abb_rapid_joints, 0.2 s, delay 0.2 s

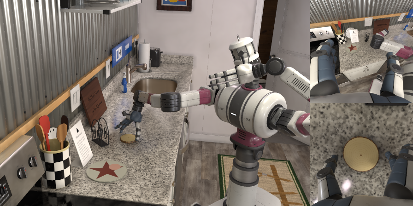R joints 100 -9 -78 111 -69 86 157, 471 -513 945, 39 6 -92, 15 -99 0, 122, tips 0 -70 145, 23 98 133, 0 69 147, -23 98 133. L joints 138 61 101 120 124 50 -81, 402 82 1424, 44 -83 -35, -89 -44 -7, 126, tips 0 76 145, 23 -74 147, 0 -74 147, -23 -74 147. Torso joints 219. Camera 1446 1021 1819, -56 -75 -35, -80 59 3
T_ROB_R: MoveAbsJ [99.9,-8.7,-77.6,110.9,-69.3,86.1,156.5], vmax, fine, tool0;
T_ROB_R: g_MoveTo 121.5;
T_ROB_R: Set_thumb [0.0,-70.4,145.3];
T_ROB_R: Set_index [23.0,98.3,133.0];
T_ROB_R: Set_middle [0.0,68.8,146.7];
T_ROB_R: Set_ring [-23.0,98.3,133.0];
T_ROB_L: MoveAbsJ [138.0,61.1,100.8,119.9,123.8,49.7,-81.4], vmax, fine, tool0;
T_ROB_L: g_MoveTo 126.1;
T_ROB_L: Set_thumb [0.0,75.8,144.9];
T_ROB_L: Set_index [23.0,-74.1,146.5];
T_ROB_L: Set_middle [0.0,-74.1,146.5];
T_ROB_L: Set_ring [-23.0,-74.1,146.5];
Set_torso [219.1];

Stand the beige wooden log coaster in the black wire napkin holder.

T_ROB_R: MoveAbsJ [99.0,-8.4,-76.4,110.5,-68.1,85.3,156.1], vmax, fine, tool0;
T_ROB_R: g_MoveTo 123.2;
T_ROB_R: Set_thumb [0.0,-71.4,145.0];
T_ROB_R: Set_index [23.0,102.5,128.8];
T_ROB_R: Set_middle [0.0,69.8,146.8];
T_ROB_R: Set_ring [-23.0,102.5,128.8];
